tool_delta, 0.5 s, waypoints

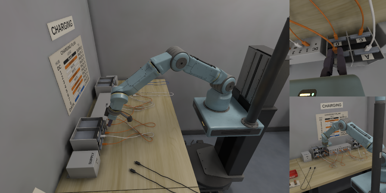R -202 594 660, -37 93 -1, 4 1 -100, 11. Base. Camera 707, -1 54 84, 100 2 0

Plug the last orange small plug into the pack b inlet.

R496500504500500501490 B500500500
